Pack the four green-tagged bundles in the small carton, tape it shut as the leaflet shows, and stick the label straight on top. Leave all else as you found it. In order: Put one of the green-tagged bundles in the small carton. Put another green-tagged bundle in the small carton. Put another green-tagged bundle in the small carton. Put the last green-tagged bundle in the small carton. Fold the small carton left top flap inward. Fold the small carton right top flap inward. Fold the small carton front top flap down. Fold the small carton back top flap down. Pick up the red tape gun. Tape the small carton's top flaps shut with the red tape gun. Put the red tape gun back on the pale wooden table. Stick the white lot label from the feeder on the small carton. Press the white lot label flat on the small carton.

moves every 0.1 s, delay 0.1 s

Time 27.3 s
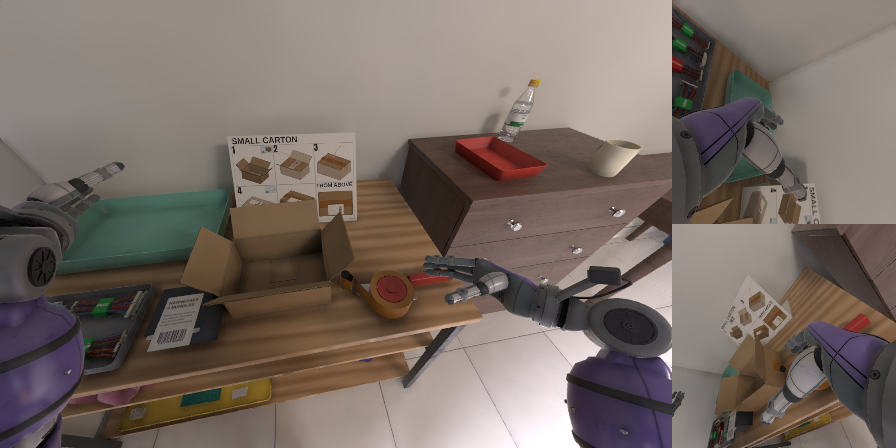C542 R548589309401514504509536593096t515488623i521606624m504606625r487607622e577605218 L396551332512498599592461488096t515512623i521394624m504394625r487393622e415601234 E509543

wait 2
Li501500500r500511501
Li502500500m501500500r500542494
Lm502500500r502564467
Lr503552448
Li501500500r503524455
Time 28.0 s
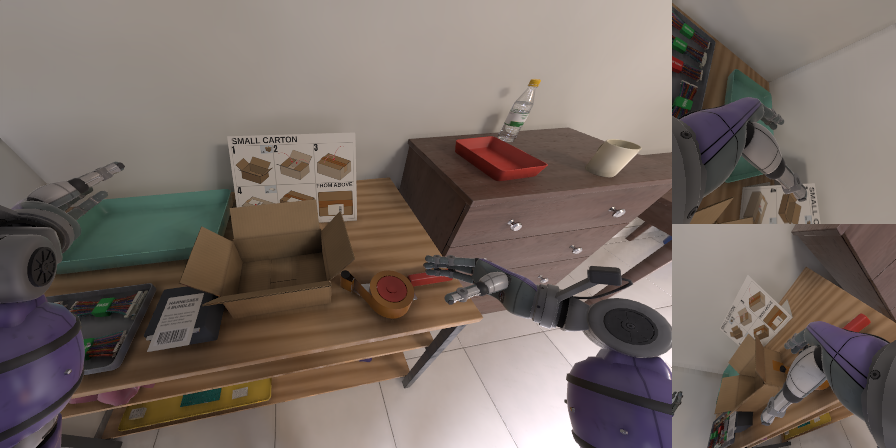C542 R548589309401514504509536593096t515488623i521606624m504606625r487607622e577605218 L396551332512498599592461488096t515512623i523395624m505394625r488449603e415601234 E509543

Lr501503476
Lr500500492
Li500502501r500500496
R504500500501500499500t500505501i500495501m500495500r500495500 L504499502500502501500t500494501i500509501m500506500r500500498
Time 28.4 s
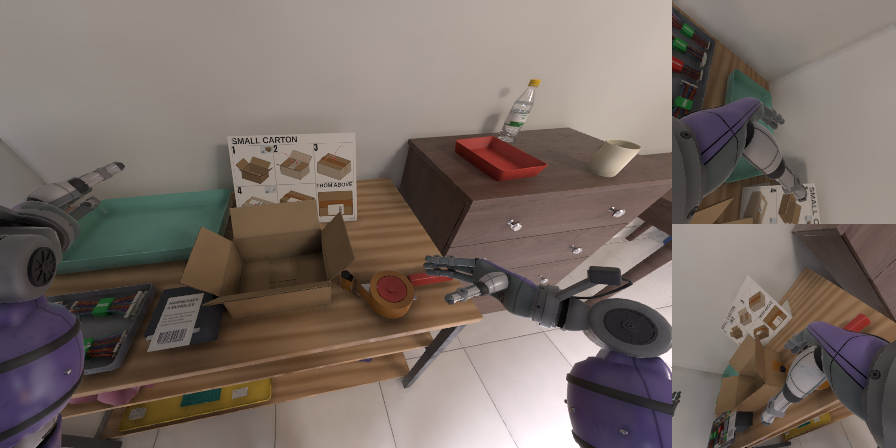C542 R548589309401514504509536593096t515488623i521606624m504606625r487607622e577605218 L396551332512498599592461488096t515512623i524395624m506394625r490460568e415601234 E509543

R512500500501500498500 L511499506499505503500t500489501i500514501m500512500
R525499499503500495500i500495501m500495500r500495500 L524497514498511506500t500489501i500512500m500512500
R538499499505501491500t500506500i500495500m500495500r500495500 L537495522497517509500t500487500i500510499m500512500
R548499499506501489500t500506500i500495500m500495500r500495500 L547494526497521512500t500487500i500511500m500512500e478484515
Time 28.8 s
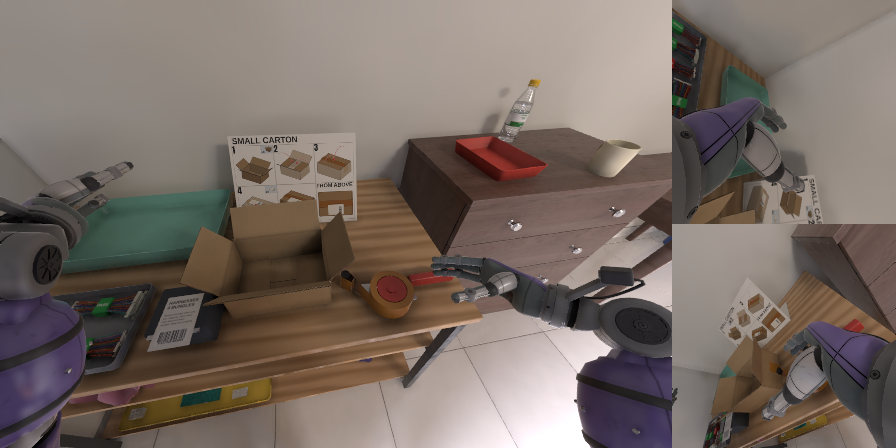C542 R555589309402519505511533594092t515493624i521600625m504601625r488601622e582603217 L404551336523501597592467479079t515501624i524409625m506406625r490460566e411599236 E509543

R554499498507501488500t500506500i500496500m500495500r500495500 L552494527497524513500t500487500i500511500m500512500e474479518
R554499498507500488500t500506500i500495500m500495500r500495500 L553495525496525514500t500494500i500506500m500511500
R555500498507500488500t500506500i500495500m500495500r500495500 L554496521496525516500t500496500i500504500m501505500
R556499499508501488500t500506500m500495500r500495500 L555498517497526518500t500497500m501503500
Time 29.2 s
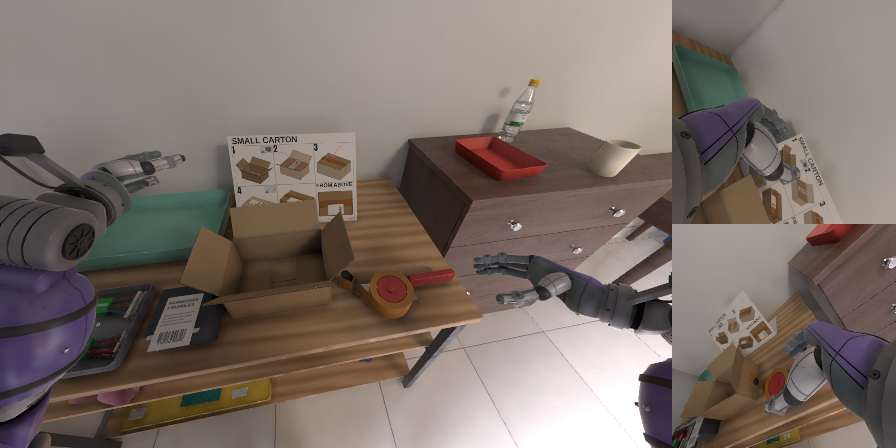C542 R578590309407535508516521597077t515501624i521593626m504594625r488594622e593597218 L426549346552513584585482450053t515488624i523420625m506420625r490460566e401590245 E509543

R555499498508501488500t500506500i500496500m500495500r500495500 L554499514498526518500t500501500i501500500e478470523
R556499498507501487500t500506500i500495500m500495500r500495500 L552501510498526519500t500492500i500504500m500505499r500500499e479467524
R554500498507501488500t500505500m500495500r500495500 L548504506498525519500t500498500i500501500m500501500r500499500e483468523
R554500498507501488500t500505500i500495500m500495500r500495500 L543508503498524520500t500492499i499504499m499504499r500500499
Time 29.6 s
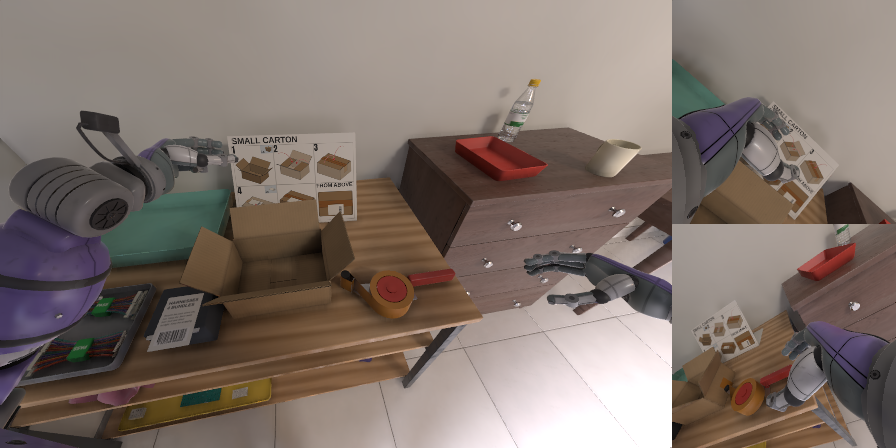C542 R601590309414549514520506598064t515508624i521587625m504588625r488588622e601590220 L449550351573533560564500423046t515484624i524423625m507423625r490460566e393577255 E509543

R554499498507501488500t500505500i500495500m500495500r500495500 L539510500499524520500t500501500i500498500m500498500r500500501
R554499498507501487500i500495500m500495500r500495500 L534512497499525521500t500502500i500498500
R550500498506501488500t500504500i500495500m500495500r500495500 L528515496499524521500
R542500498505501490500t500504500i500495500m500495500r500495500 L521518494498524521500
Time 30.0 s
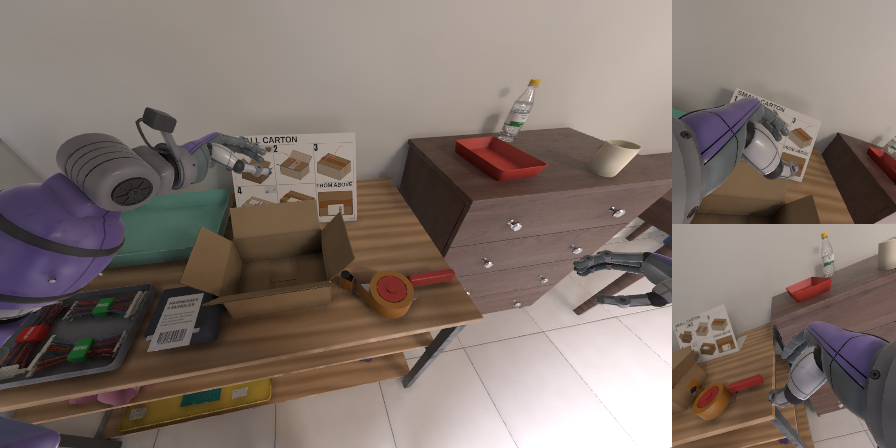C542 R624590308424561521521492598053t515513624i521582625m504582625r488582622e608581225 L465555350575556533532512406046t515484624i524422625m506422625r490460566e391567263 E509543

R529501499504501493500i500495500m500495500r500495500 L514521493498524521500
R515501500t500503500i500495500m500495500r500495500 L502523493498523521500
R505500500t500503500i500495500m500495500r500495500 L490525492497523522500
R500499500500500499500t500503500i500495500m500495500r500495500 L474524492497521520500
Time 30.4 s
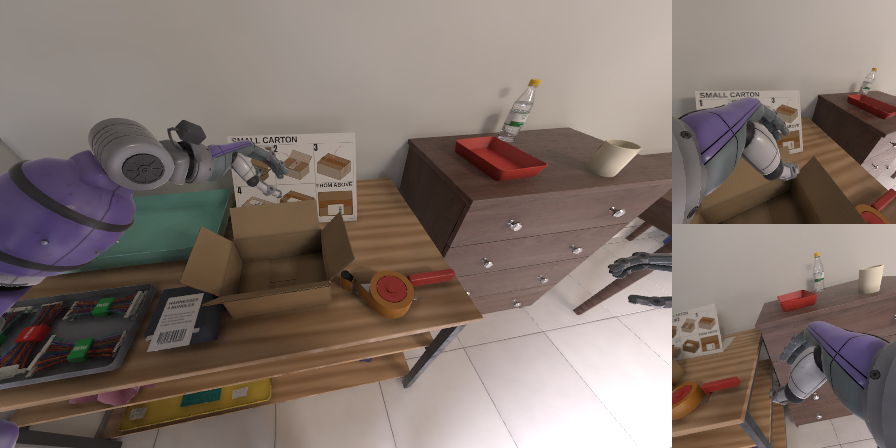C542 R635590308429566524521486597043t515517624i521575625m504576625r488576622e611577227 L468565346561579508495513401048t515485624i524422625m507422625r490460566e390561268 E509543

Rt500504500i500495500m500495500r500495500 L460522493497518517500
R500500500t500504500i500495500m500495500r500495500 L450519494498514514500
Rt500504500i500495500m500495500r500495500 L447514495499510509500
Rt500504500i500495500m500495500r500495500 L453509496499506506500
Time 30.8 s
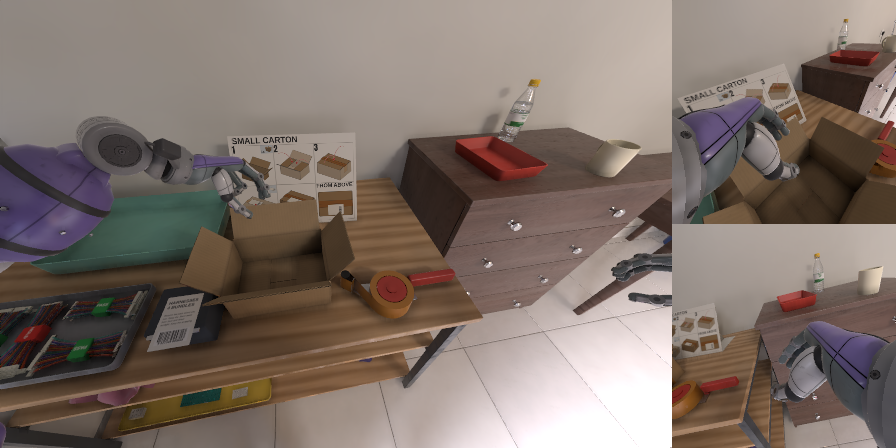C542 R635590308429566524520486597033t515522624i521569625m504570625r488570622e611577227 L451574343542590492470505405048t515485624i524422625m507422625r490460566e384553261 E509543

Rt500504500i500495500m500495500r500495500 L467505498
Rt500504500i500495500m500495500r500495500 L482502499500501502500
Rt500504500i500494500m500495500r500495500
Rt500504500i500494500m500495500r500495500
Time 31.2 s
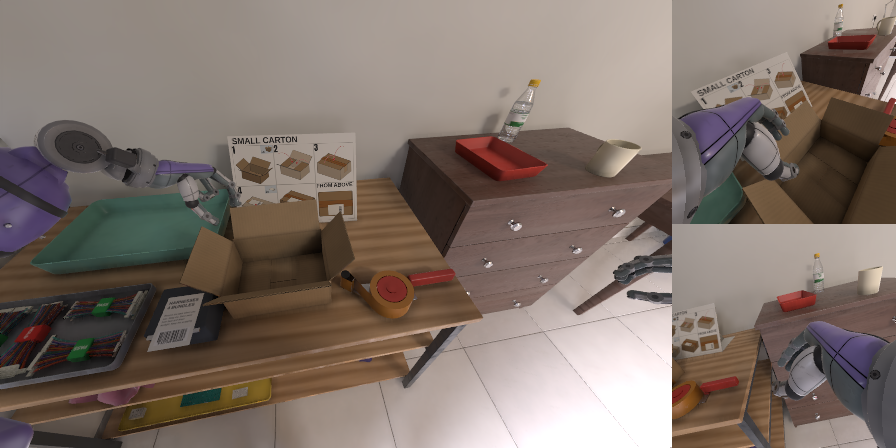C542 R635590308429566525520486597022t515526624i521563626m504564625r488563622e611577227 L438576341538592490466504406048t515485624i524422625m507422625r490460566e381550258 E509543

Rt500504500i500494500m500495500r500495500
Rt500505500i500494500m500495500r500495500
Rt500505500i500494500m500495500r500495500
Rt500505500i500494500m500495500r500495500
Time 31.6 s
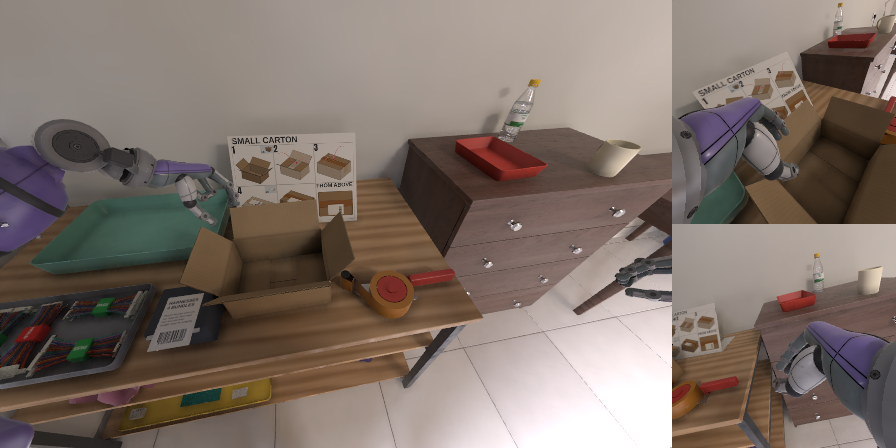C542 R635590308429566524520486597010t515531624i521556626m504557625r488557622e611577227 L438576341538592490466504406048t515485624i524422625m507422625r490460566e381550258 E509543

R500496500t500505500m500495500r500495500 L500496500
R500488501501500500500t500505500m500495500r500496500e498491503 L500488500e504501501
R500481501t499505500e497482503 L500481500501500500500e507499501
R500482500t499505500e497479502 L499482500e507497500
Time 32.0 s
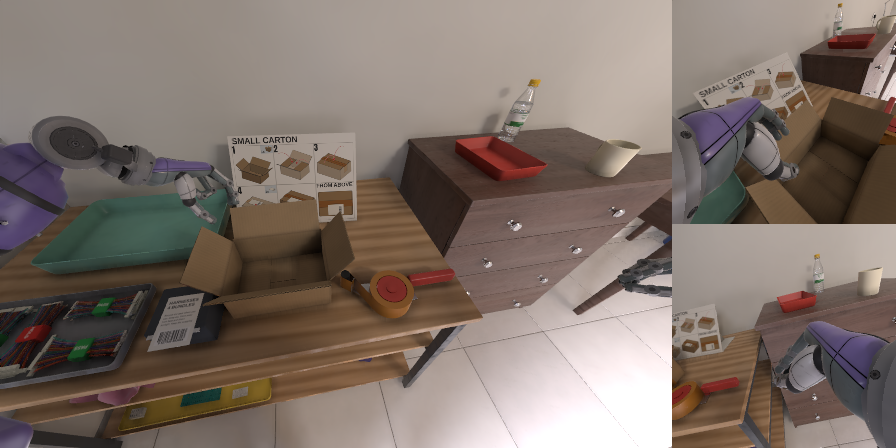C542 R635589310429566525520485597000t516537624i521551626m504551626r488552622e611576229 L438575342538592490466504406048t515485624i524422625m507422625r490460566e383552259 E509543

R499493499499500500500t500505500e497487501 L499493500499500500500e507501501
R500501499t501505498i500497498m500499499 L500501500e505505502
R500503500499500500500t502513495i499491497m500496498
Rt502520491i499487494m500494497
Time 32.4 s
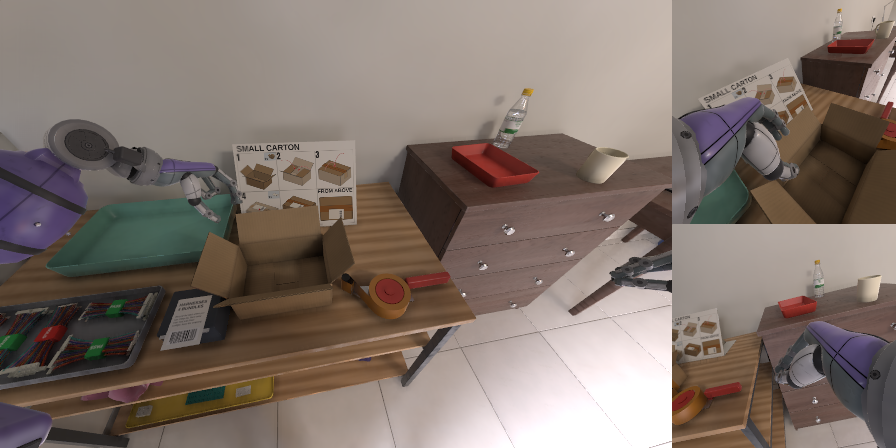C542 R636592311429566525521486597000t515541624i521551626m504550625r488551622e610578231 L439578344538592490466503406048t515485624i524422625m507422625r490460566e385558261 E509543

Rt502515494i499490496m500496498
Rt501505498i500495498m500500499
Rt501501499i500498499m500501500 B500501502
Ri500498499 B500505509
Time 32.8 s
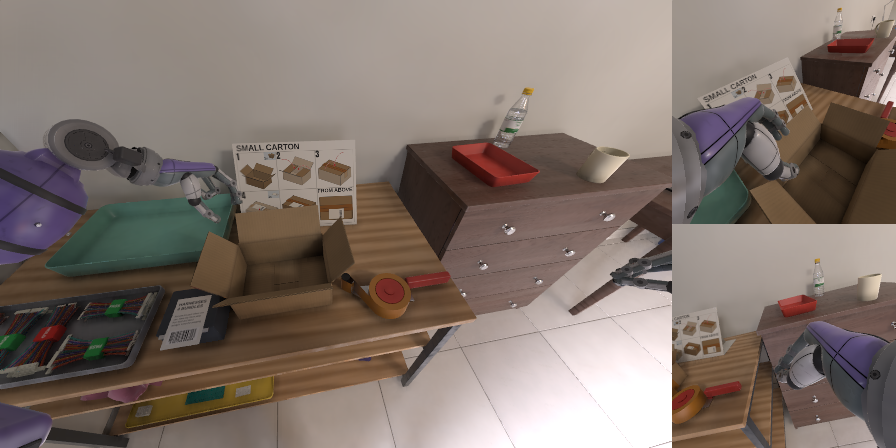C542 R635591312429566525520486597000t515542623i521551626m504549624r488551622e610578231 L439577344538592490466504406048t515485624i524422625m507422625r490460566e385558261 E509543

Rt500501499 B499511520
B499518532
B498524543
B498529551
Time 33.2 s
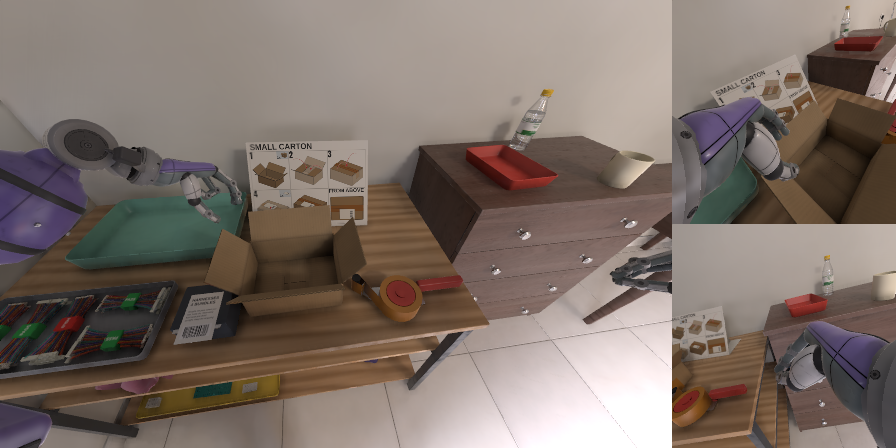C542 R635591312429566525520486597000t515541623i521551625m504549625r488551622e608578233 L438577344538592490466504406048t515485624i524422625m507422625r490460566e382558260 E509543

B497532558
Rt501503500 B497534562
R500500499 B496536566
B496536565
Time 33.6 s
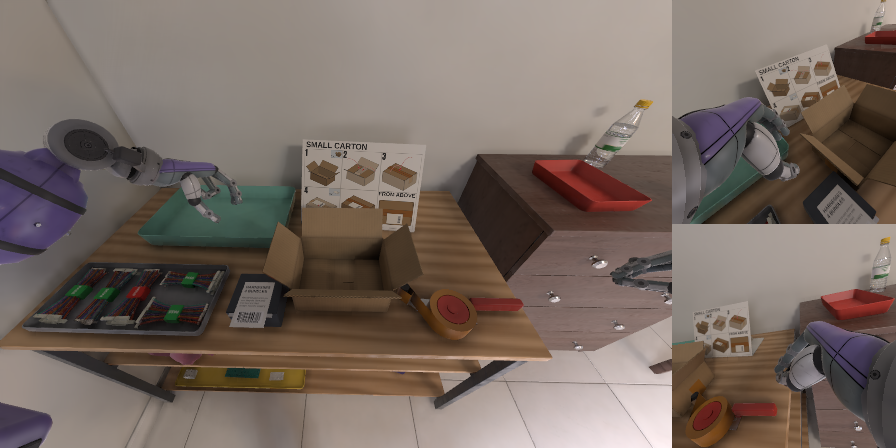C542 R635591312429566524520486597000t515541623i521551625m504549625r488551622e608578234 L439577344538592490466504406048t515485624i524422625m507422625r490460566e382558259 E509543

B496536564
B497533560
B497530554
B498525546
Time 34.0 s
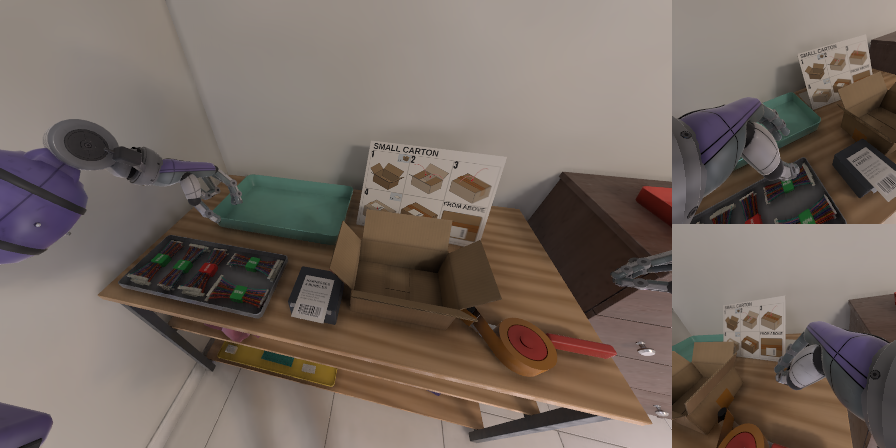C542 R635591311429566524520486597000t515541624i522551625m504550625r488551622e609578233 L439577344538592490466504406048t515485624i524422625m507422625r490460566e383558259 E509543

B499519535
B499514526
B499508514
hold
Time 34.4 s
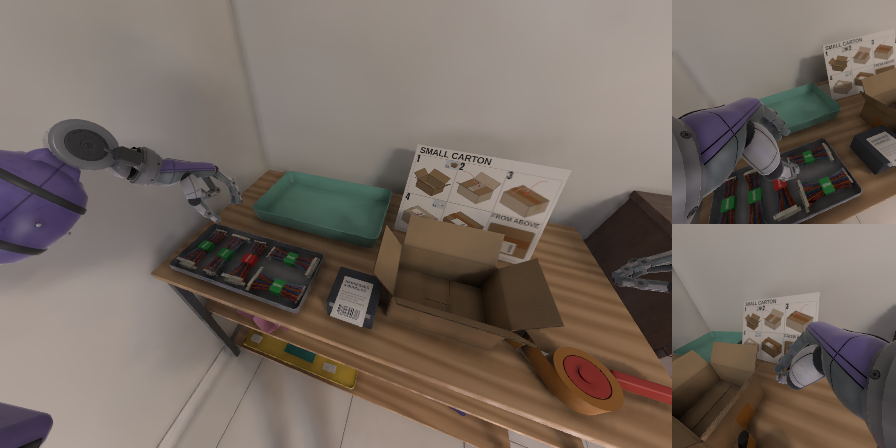C542 R635591311429566525520486597000t515541624i522551626m504550625r488551622e610578231 L439577344538592490466504406048t515485624i524422625m507422625r490460566e385558261 E509543

hold
hold
hold
hold
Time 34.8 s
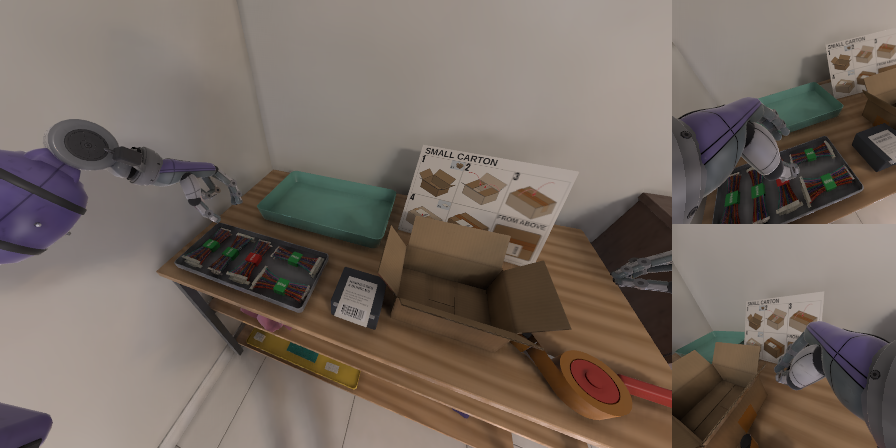C542 R635591311429566525520486597000t515541624i522551626m504550625r488551622e610578231 L439577344538592490466504406048t515485624i524422625m507422625r490460566e385558261 E509543

L502507499
L505517497
L510532494
L514543493500499500500
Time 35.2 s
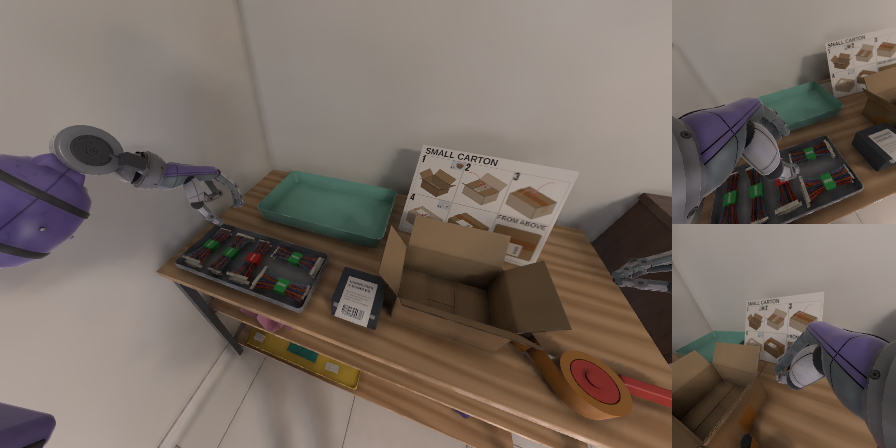C542 R635591311429566525520486597000t515541624i522551626m504550625r488551622e610578231 L440582344538592490466504406048t515485624i524422625m507422625r490460566e385560260 E509543

L516552492
L517553491500499500500
L517553491
L517552492500499500500
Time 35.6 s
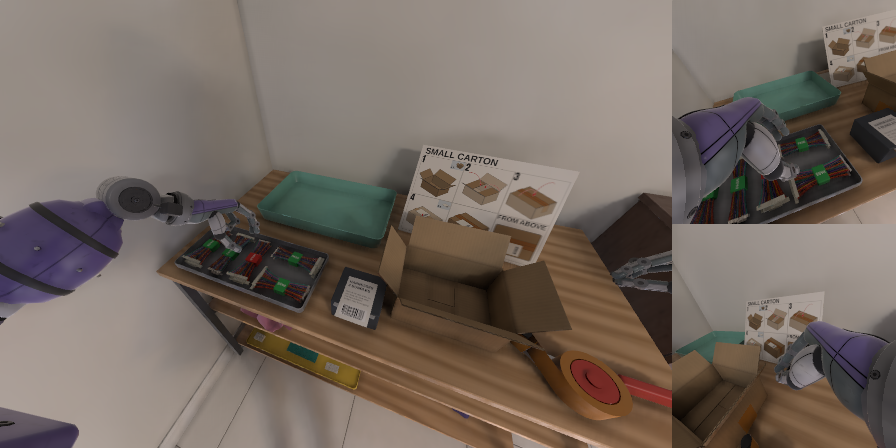C542 R635591311429566525520486597000t515541624i522551626m504550625r488551622e610578231 L447603340538592490467503406048t515485624i524422625m507422625r490460566e387569256 E509543

L517548493
L517544494
L513532496
Rt501503499i499496499 L509522498
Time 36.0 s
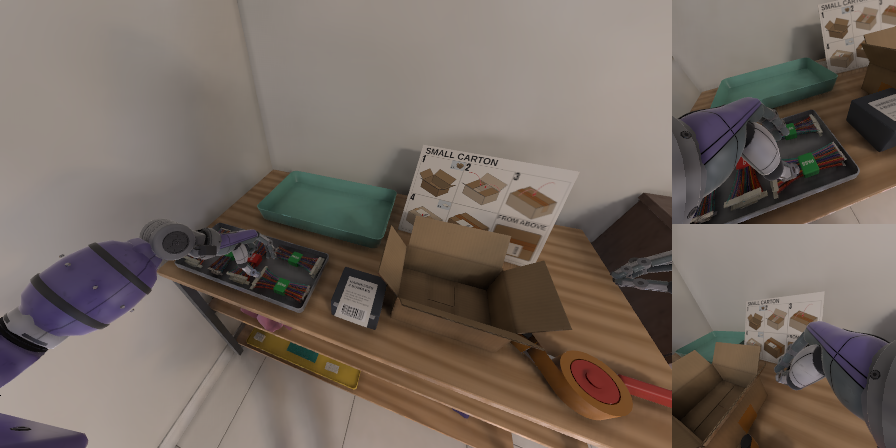C542 R635591311429566525520486597000t515541624i522551626m504550625r488551622e610578231 L454622338538592490468503405048t515485624i524422625m507422625r490460566e393578254 E509543

L504510499
hold
Ri500497499 L500500500
hold
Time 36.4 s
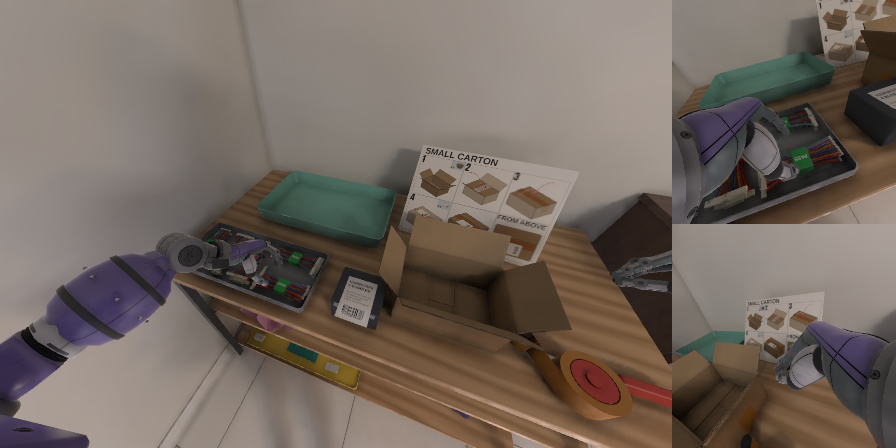C542 R635591311429566525520486597000t515541624i521551626m504550625r488551622e610578231 L456626337538592490468504405048t515485624i524422625m507422625r490460566e394579253 E509543

L501502500
Rt500502499 L503509499
L506518498
L509523497
L510525497500501500500
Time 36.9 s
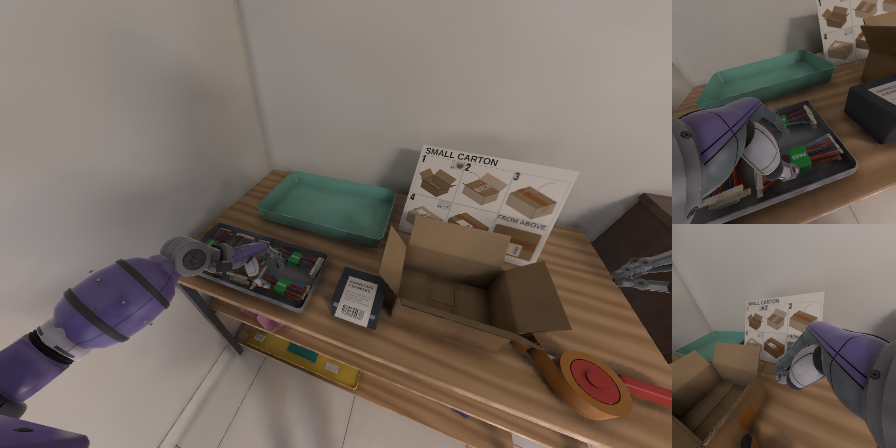C542 R635591311429566525520486597000t515541624i521551626m504550625r488551622e610578231 L457631337538592490468503405048t515485624i524422625m507422625r490460566e396583253 E509543

L509522497
L507517498
Rt501503500i499497499 L504510499
hold
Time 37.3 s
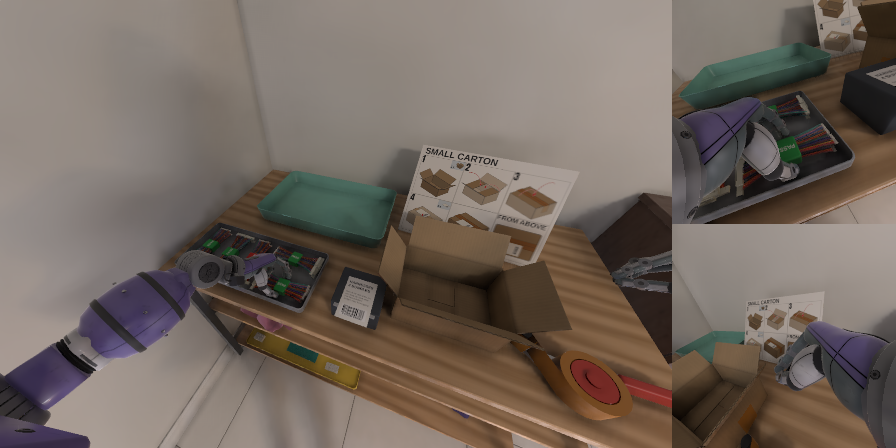C542 R635591311429566525520486597000t515541623i521551626m504550625r488551622e610578231 L461640336538592490467503406048t515485624i524422625m507422625r490460566e399586253 E509543

hold
hold
Rt501503499 Lt500497500i500503500m500502500
Lt500491500i500508500m500508500
Ri500497499 Lt500488500i500512500m500511500
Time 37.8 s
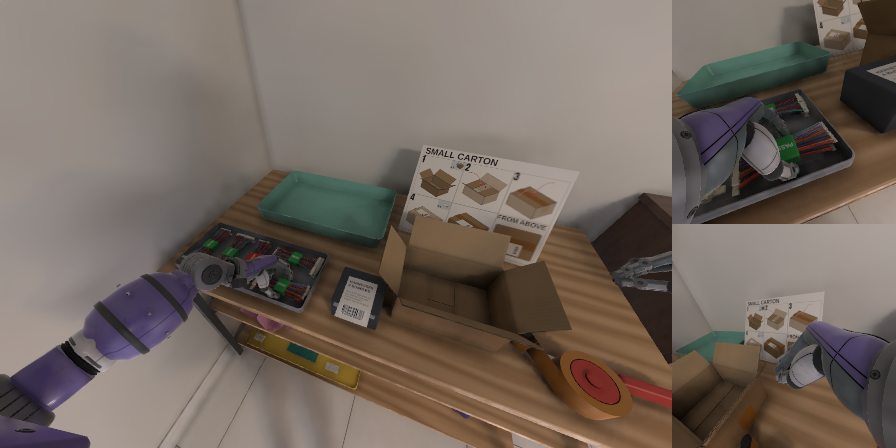C542 R635591311429566525520486597000t515541624i521551626m504550625r488551622e610578231 L461640336538592490467504406042t515482624i524425625m507424625r490460566e400586253 E509543

Lt500493500i500510500m500511500
Lt501486497i499506499m499504499r500500498
Lt503468489i498512496m499510495r500500497
Lt505455481i498518493m499516492
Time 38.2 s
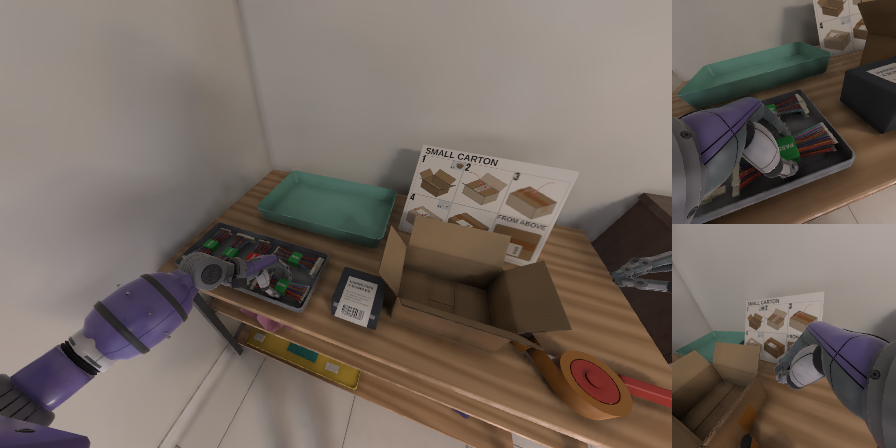C542 R635591311429566525520486597000t515541624i521551626m504550625r488551622e610578231 L461640336538592490467504406036t515479624i524428626m507428625r490460565e399586253 E509543

Lt505458482i498520493m499518492r500500497
Lt505458482i497525493m499522492r500500497
Li497525493r500500497
Lr500500497
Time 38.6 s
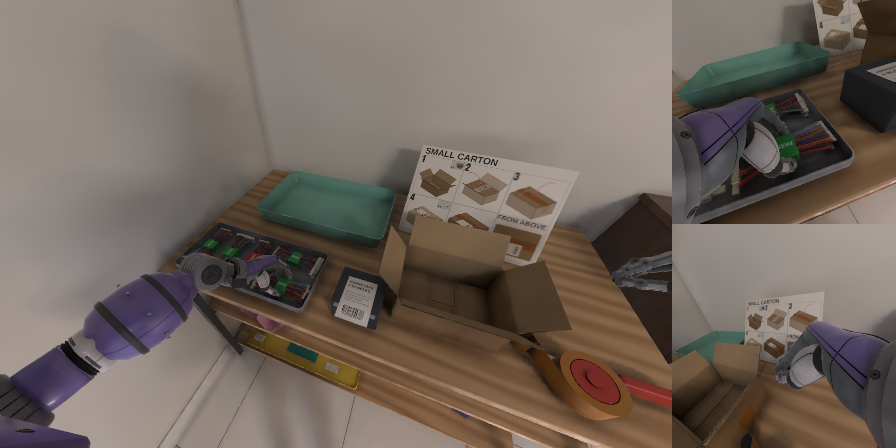C542 R635591311429566525520486597000t515541624i521551626m504550625r488551622e610578231 L461640336538592490467504406035t515477624i523427625m507427625r490460561e399586253 E509543

L500499500
L501491500r500499497
L502482500
L503471500
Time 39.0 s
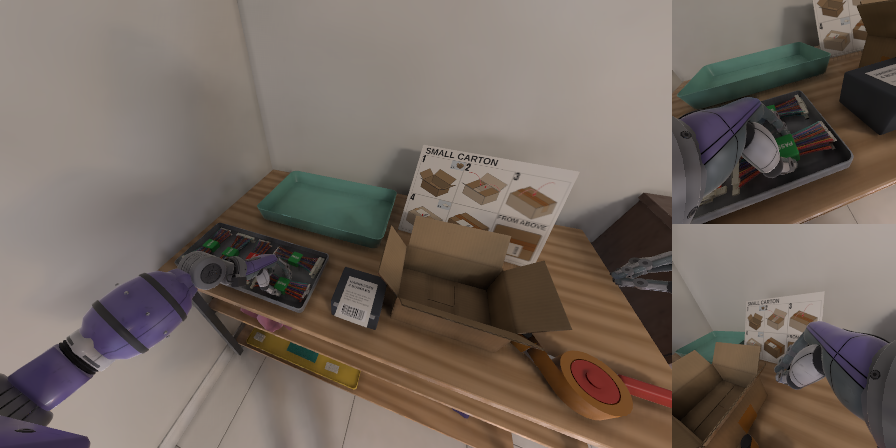C542 R635591311429566525520486597000t515541624i521551626m504550625r488551622e610578231 L461636336538592490467504406035t515477624i523428625m507428625r490459558e399585253 E509543

L508463501r500499498
L522459504499500501500
Rt500502499 L535461508497500501500
L546460511497500501500r499499499
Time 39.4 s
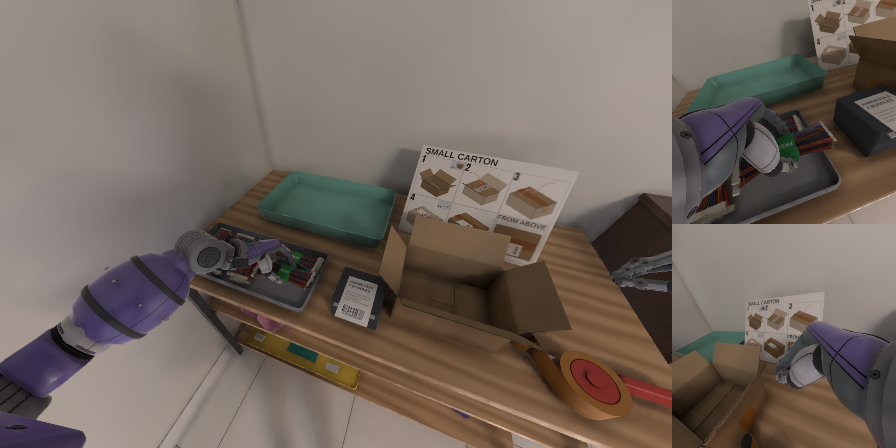C542 R635591311429566525520486597000t515541624i521551626m504550625r488551622e610578231 L469621337537592489467502406034t515477624i523428625m507428625r490458556e400584259 E509543

L549460511497500502500
L549460510497500502500
L550459511497500501500
L549462510497501501500
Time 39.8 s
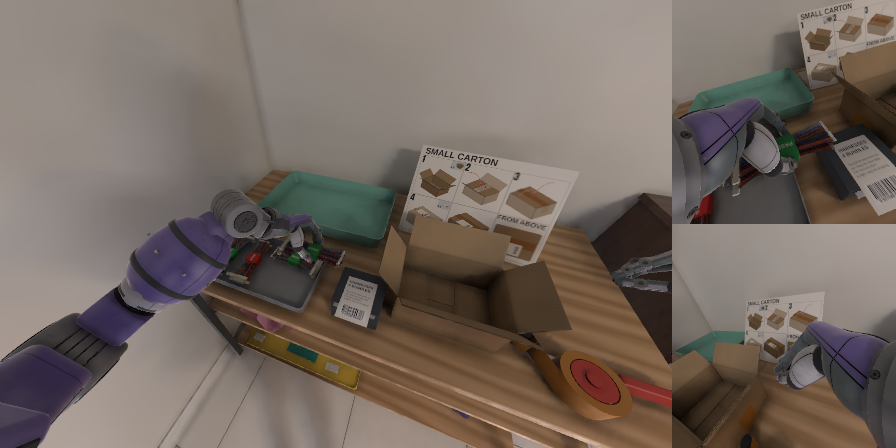C542 R635591311429566525520486597000t514541624i521551626m504550625r488551622e610578231 L490604342535592485467497406034t515477624i523428625m507428625r489457555e415584276 E509543

L550464508497501502500
L553471501498500502500
Rt501503499 L555481493498500502500
L557492485497500502500
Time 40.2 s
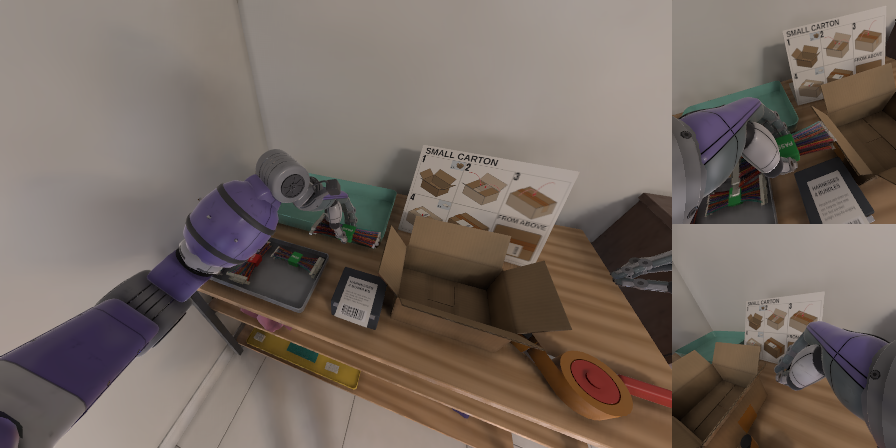C542 R635591311429566525520486597000t514541624i521551626m504550625r488551622e610578231 L511593343532593481467492406034t515477624i523428625m507428625r489457555e433581289 E509543

L559498480497500501500
L559501477497500501500
L559502476497500502500
L558502476497500502500
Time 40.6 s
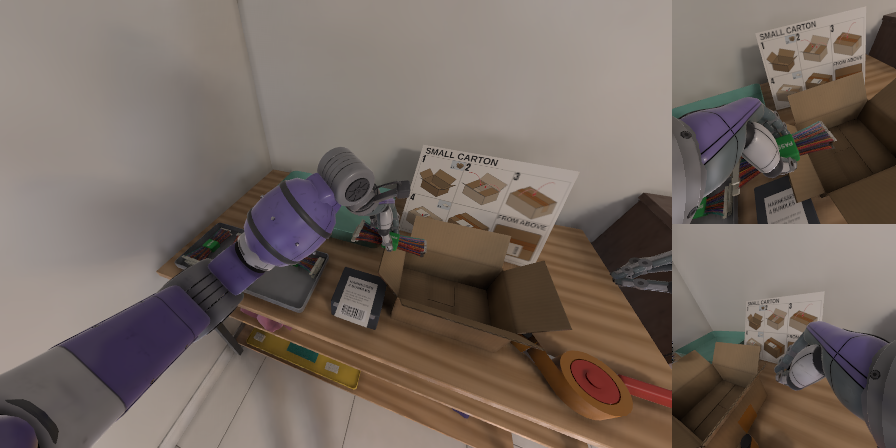C542 R635591311429566525520486597000t515541624i521551626m504550625r488551622e610578231 L536592334530592476467486407034t515477624i523428625m507428625r489457555e453580293 E509543

L556505477497500501500e544494499
L550511477e536495497
L544518476499500500500e526494498
L538525477e517491502
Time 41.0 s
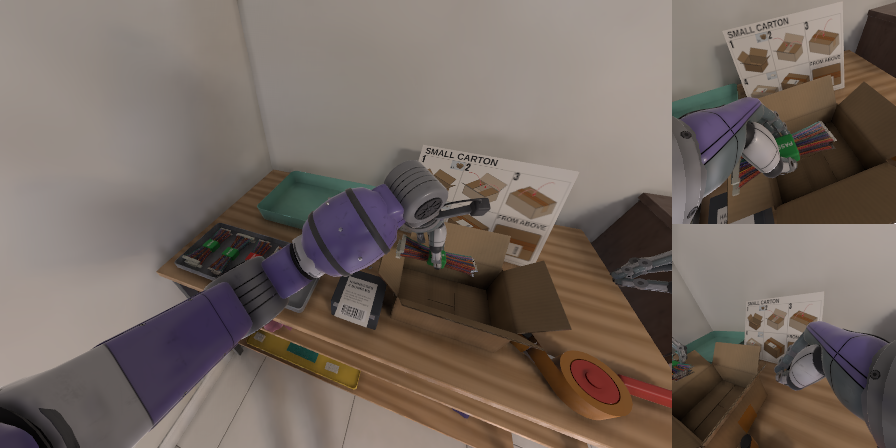C542 R635591311429566525520486597000t515541624i521551626m504550625r488551622e610578231 L558597324529592473467483407034t515477624i523428625m507428625r489457555e469578292 E509543

L533528478500500500500e512489505
L523524483e509490504
L515516489e506492503
L507507495e503495502
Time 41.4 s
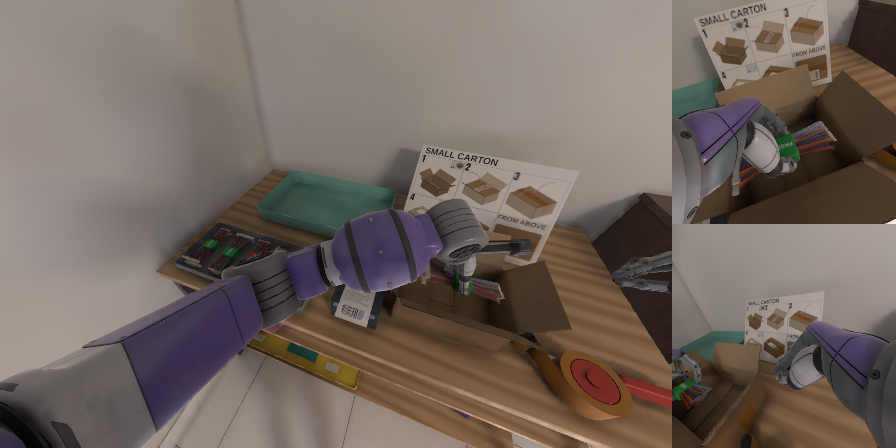C542 R635591311429566525520486597000t515541624i521551626m504550625r488551622e610578231 L569607317528592473468483407034t515477624i523428625m507428625r489457555e473573294 E509543

L502504498
hold
hold
L500506500e498497502
L501514499e498495504
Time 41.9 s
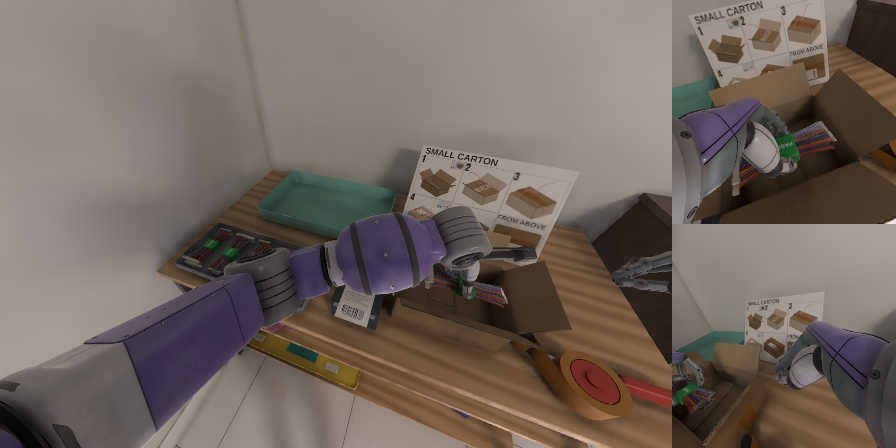C542 R635591311429566525520486597000t515541624i521551626m504550625r488551622e610578231 L570608317529592473467483407034t515477624i523428625m507428625r489457555e473573294 E509543

L502527499e498496504
L503538498e500497502
L503544498e503497501
L503543499e505503496
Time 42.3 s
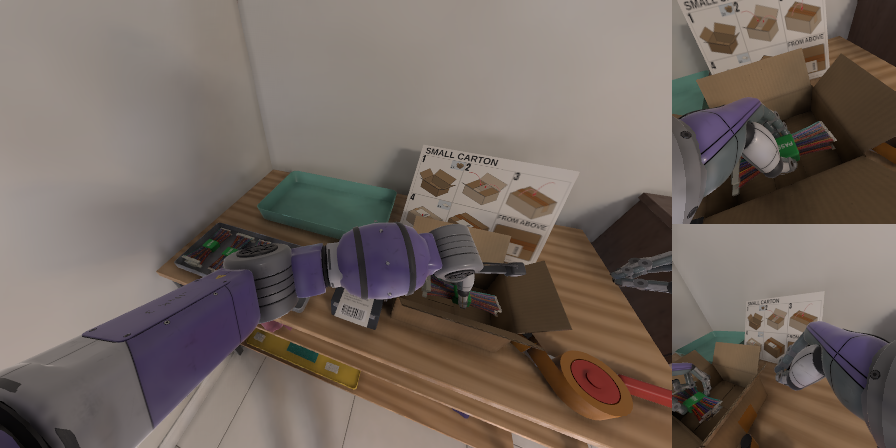C542 R635591311429566525520486597000t515541624i521551626m504550625r488551622e610578231 L571620316528592473468483407034t515477624i523428625m507428625r489457555e473571295 E509543

L502539499e506510492
L502530499
L501522499
L500515499
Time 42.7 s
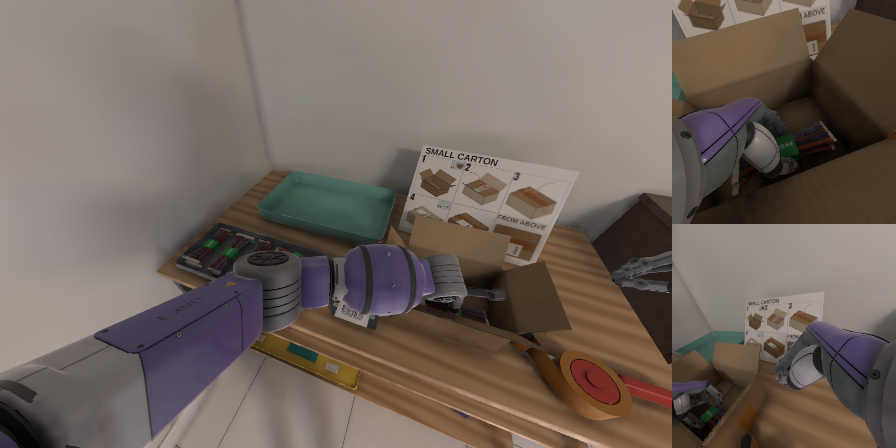C542 R635591311429566525520486597000t515541624i521551626m504550625r488551622e610578231 L572635316529592473467482407034t515477624i523428625m507428625r489457555e476575292 E509543

L500508500
hold
hold
hold
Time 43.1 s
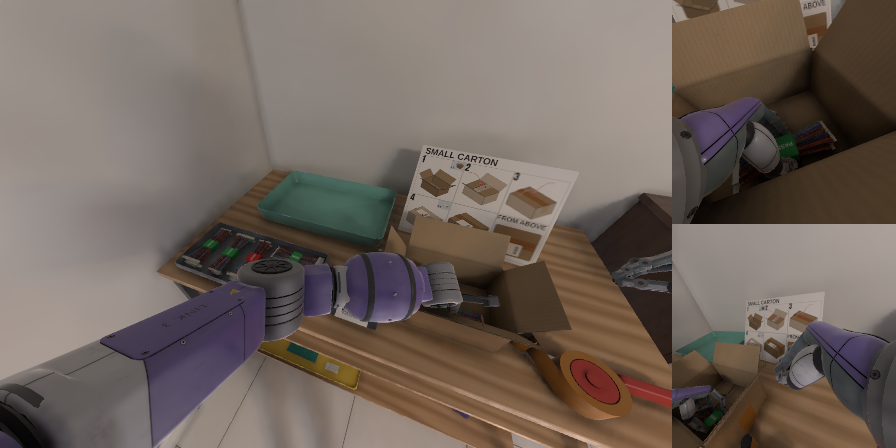C542 R635591311429566525520486597000t515541624i521551626m504550625r488551622e610578231 L572638316529592473467483407034t515477624i524428625m507428625r489457555e476576291 E509543

Lt502477493i499512497m499511496
Lt500499500i500500501m500501500
Lt500501500i500499500m500499500
Lt500501500i500498500m500498500
Lt500500499i500498499m500498500
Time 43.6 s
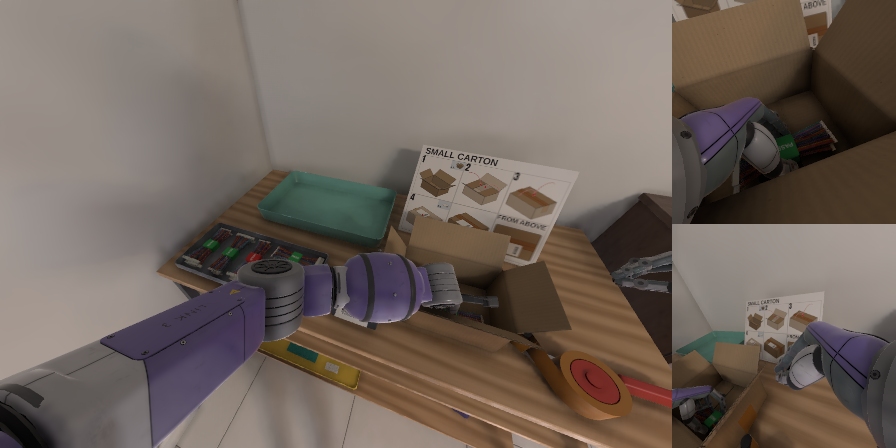C542 R635591311429566525520486597000t515541624i521551626m504550625r488551622e610578231 L572638316529592473467483407039t515481625i524427626m507426625r489457555e476576291 E509543

Lt500501500i500497500m500497500
Lt500508499i500493500m500492500r500501504
L500500500i500495500r501501505
Lt500504500i500498500m500497500r501501505
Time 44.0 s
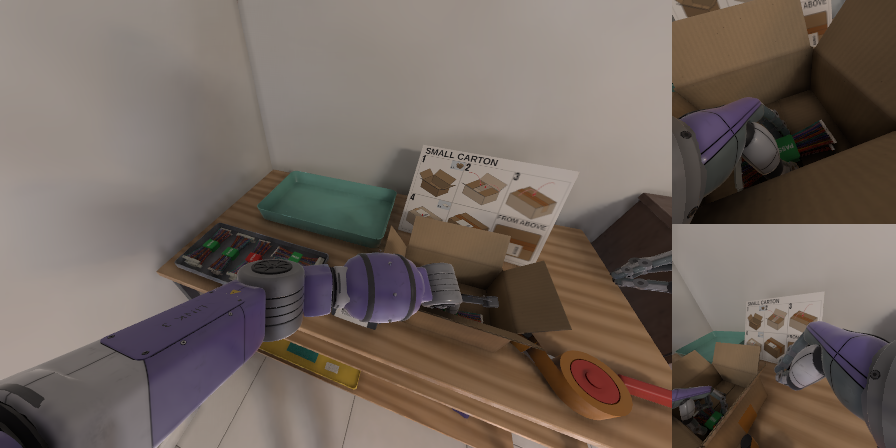C542 R635591311429566525520486597000t515541624i521551626m504550625r488551622e610578231 L572638316529592473468483407051t515486624i524421625m507419625r489458558e476576291 E509543

Lt500499500i500501500m499502500r500501506
L500496501t500498501r500501505
L501488504m500502500r500501504
L501477509
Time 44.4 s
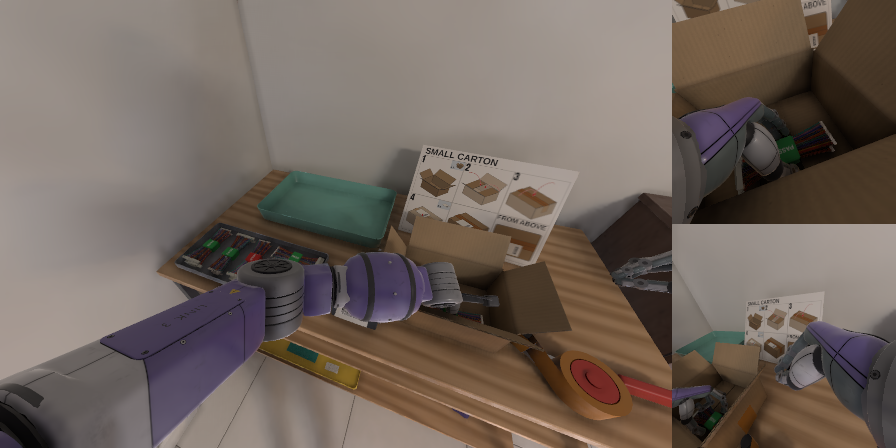C542 R635591311429566525520486597000t515541624i521551626m504550625r488551622e610578231 L572636316529592473467483407049t515485624i524421625m506421625r490459565e476575292 E509543

L501466512r500500501
L499455515r500500501e496473517
L495447516e493462523
L488445517e486463522
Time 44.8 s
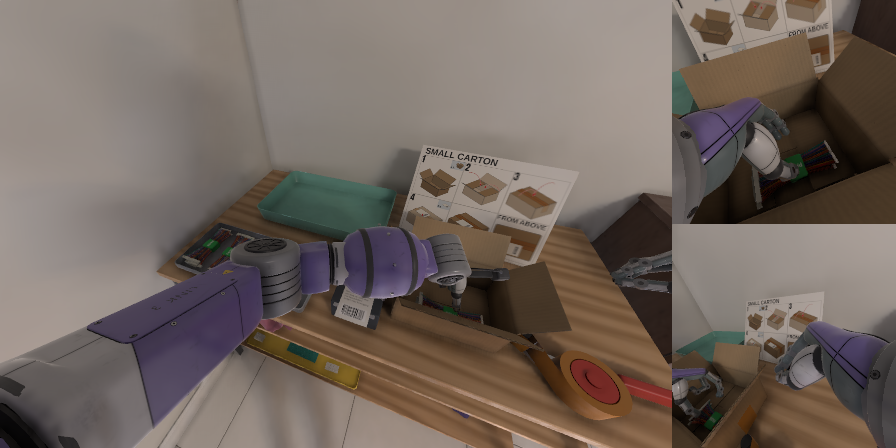C542 R635591311429566525520486597000t515541624i521551626m504550625r488551622e610578231 L571619322529592473468483407049t515485625i524421625m507421625r490460566e474565299 E509543

L479450517501501500500e478472518
L468459519502501499500e466481515
L455470520503501498500e453488512
L446480520503501498500e445498506
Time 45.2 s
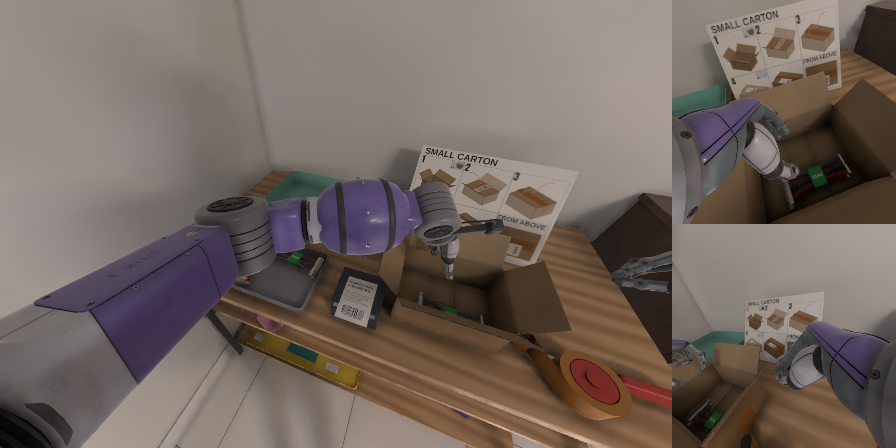C542 R635591311429566525520486597000t515541624i521551626m504550625r488551622e610578231 L558601330530592476467486407049t515485625i524421625m507421625r490460566e460556305 E509543

L441484521504502498500e440500501
L439489521504502497500e440499497
L440493521504502497500
L441500520503501498500
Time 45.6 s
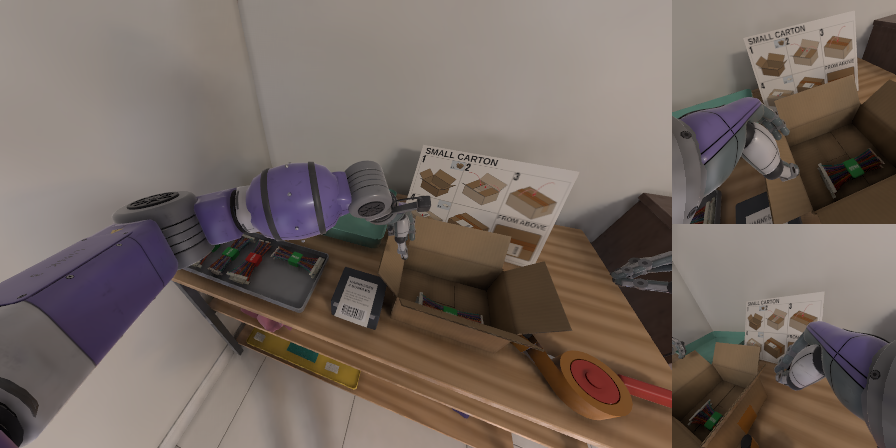C542 R635591311429566525520486597000t515541624i521551626m504550625r488551622e610578231 L533596338533592481464494407049t515485625i524421625m507421625r490460566e435556303 E509543

L442507520503501499500
L441513519502501499500e453499482
L440517519502501498500e455498479
L440519519502501498500
